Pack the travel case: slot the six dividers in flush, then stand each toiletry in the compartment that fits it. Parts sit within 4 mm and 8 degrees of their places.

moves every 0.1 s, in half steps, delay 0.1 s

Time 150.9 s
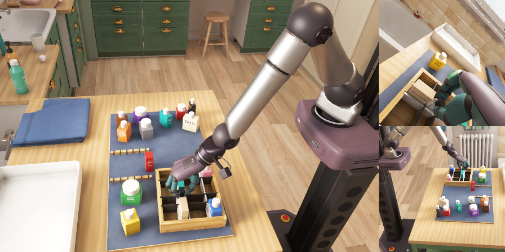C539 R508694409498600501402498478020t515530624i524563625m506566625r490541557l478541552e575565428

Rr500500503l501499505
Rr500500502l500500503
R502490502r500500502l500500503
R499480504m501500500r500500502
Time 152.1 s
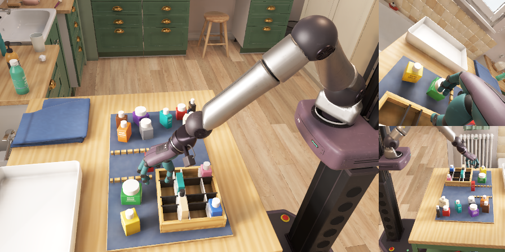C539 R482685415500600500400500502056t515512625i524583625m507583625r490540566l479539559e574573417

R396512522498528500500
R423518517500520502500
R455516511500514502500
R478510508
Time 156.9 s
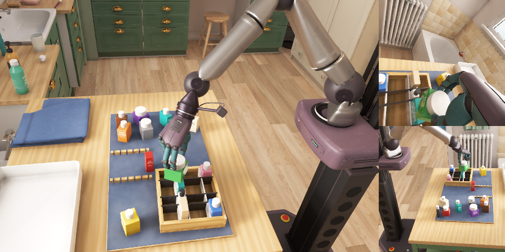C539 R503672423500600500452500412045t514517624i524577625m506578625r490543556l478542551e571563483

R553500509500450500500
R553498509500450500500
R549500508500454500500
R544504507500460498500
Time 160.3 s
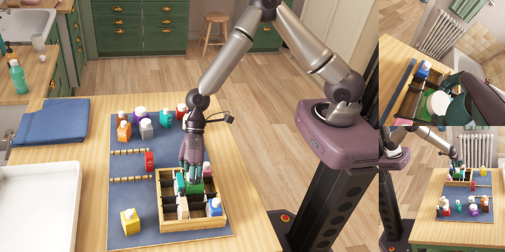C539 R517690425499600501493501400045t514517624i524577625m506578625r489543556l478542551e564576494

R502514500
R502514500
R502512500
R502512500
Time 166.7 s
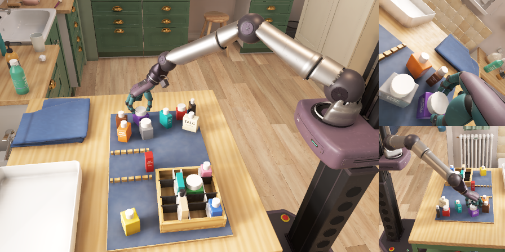C539 R461698520500600500403500476041t515517625i524574626m506574626r490540566l479539560e560600509

Rt501510498i499499499m500498498r500501498l500500497
Rt502518496i499495498m500495497r500500497l501500497
Ri499493499m500493498r500500497
Rt501518496i499490499m500490498r500500497l501501497
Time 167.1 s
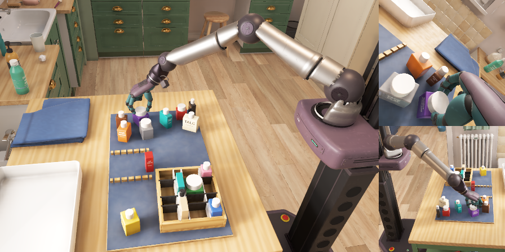C539 R462698520500600500403500476040t515520624i524575625m506575625r490540563l479539557e560600509

Rr500500497
hold
R502490498r500500497l500500498
R502478498
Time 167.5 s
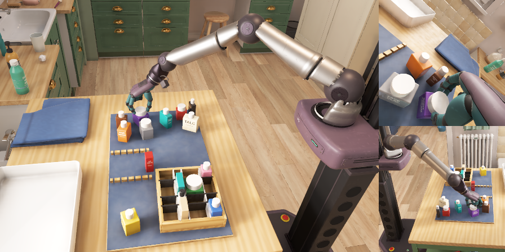C539 R461698520500600500403500476040t515519624i523574625m506574625r490540561l479540555e560600509

R502454498
R502428498t501519496r500501498l500501498
R505404495500498500500
R508390489
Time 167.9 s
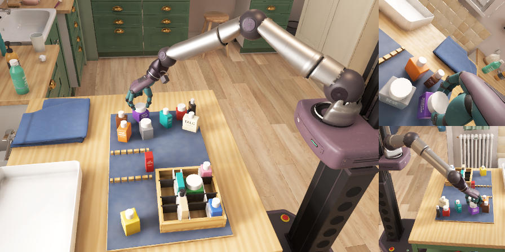C539 R461689520500600500403500476040t515519624i523574625m506575625r490541558l478541552e561594508

R516394469500492500500r500501498l500501499
R527408446500486500500
R541432418500480500500
R553456396500474500500r499502499
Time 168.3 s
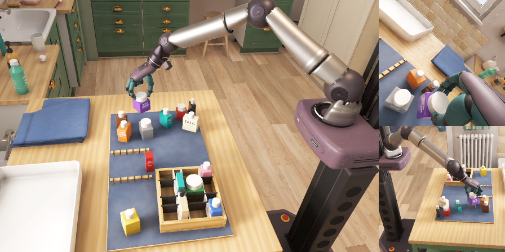C539 R465675513500600500405500470040t515519624i523574625m506575625r490542556l478542551e566582505

R563476380500470500500
R567488371500466500500
R567494367500466500500
R567496367500466500500
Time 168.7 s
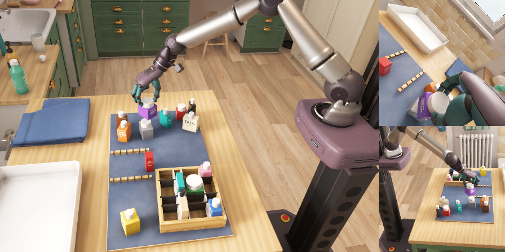C539 R473672497500600500410500456040t515519624i523574625m506575625r490543556l478542551e570575503

R567498367500466500500
R569498367500466498500
R569498367498466498500
R567498367498466500500e508474471
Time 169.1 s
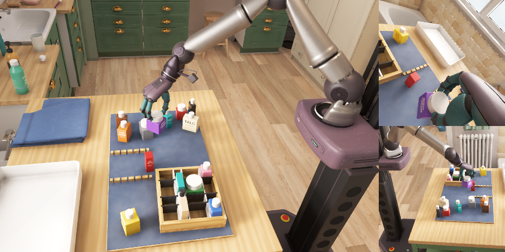C539 R485672473500600501421500439040t515519624i523574625m506575625r490543556l478542551e575567500

R567498367498466500500e504478470
R567498367500466500500
R569498367500466500500
R569498367500466500500
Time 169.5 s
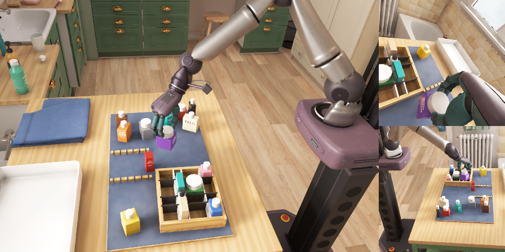C539 R494672455500600500432500427040t515519624i523574625m506575625r490543556l478542551e576564496

R569496367500466500500
R567498367500468500500
R567498369500468500500
R567498369498466500500
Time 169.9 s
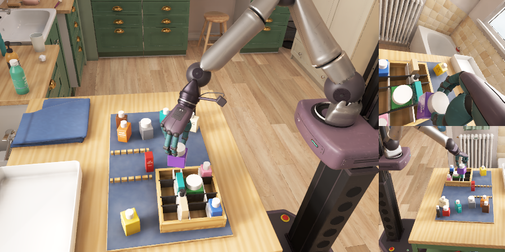C539 R504672434500600501447500416040t515519624i523574625m506575625r490543556l478542551e575562490

R567498369498466500500
R567498370498466500500
R562500382500470500500
R555502399500474500500
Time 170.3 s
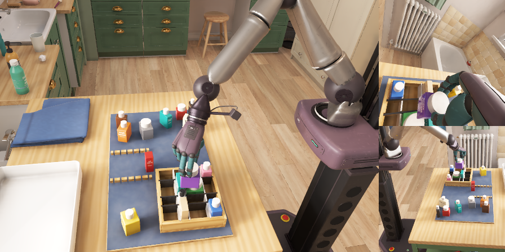C539 R515672410500600500465500406040t515519624i523574625m506575625r490543556l478542551e571561481

R541516427500482500500
R528532453500488500500
R515550476
R508562489
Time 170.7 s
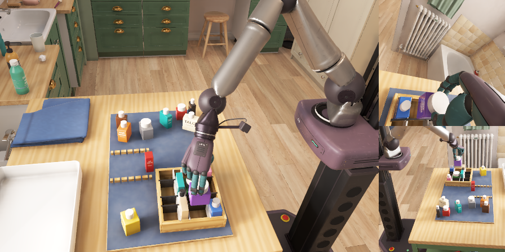C539 R520676401500600500473500404040t515519624i523574625m506575625r489543556l478542551e567564476

R505556497498498500500
R502544500
R502524502
hold
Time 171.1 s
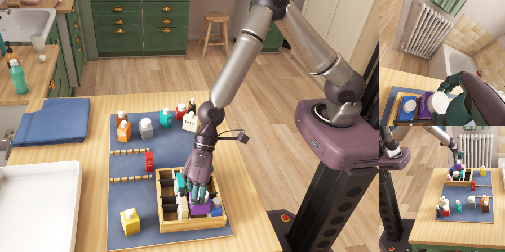C539 R521684400500600500474500404040t515519624i523574625m506575625r489543556l478542551e562570477

hold
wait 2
R502500500
R502504502498502500500
R501508504
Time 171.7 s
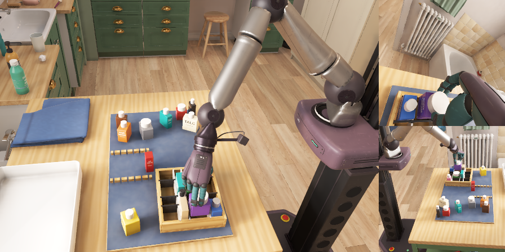C539 R521685400500600500474500404040t515519624i523574625m506575625r490543556l478542551e562570477

R501510504
R504512503498502500500
R504512501
R502514500
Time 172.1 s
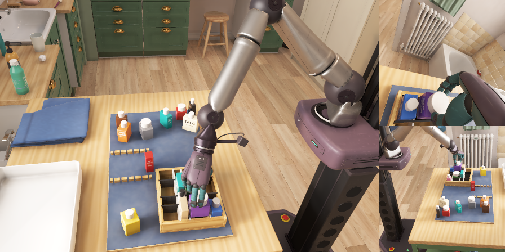C539 R521687400501600498473499404040t515519624i523574625m506575625r490543556l478542551e561572478

R502514502
R502514502
R502514502
R502514502
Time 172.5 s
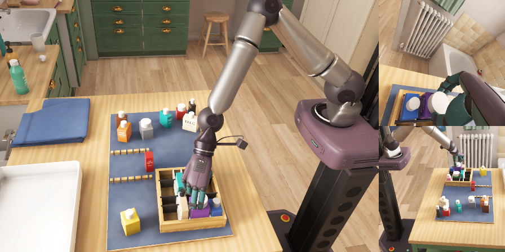C539 R521690400501600498472499404040t515519624i523574625m506575625r490543556l478542551e559574479

R502514500
R502512500
R502512500
R502514502
